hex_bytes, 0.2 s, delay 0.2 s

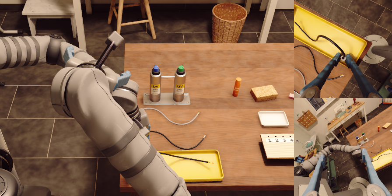R -107 567 674, -1 50 87, 91 36 -19, 124. L -10 1025 771, 21 96 -17, -93 14 -35, 16. Camera 1059, 1 70 71, 100 -1 0

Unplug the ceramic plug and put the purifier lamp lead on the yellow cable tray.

800800800800800800000800800800800800800FFF
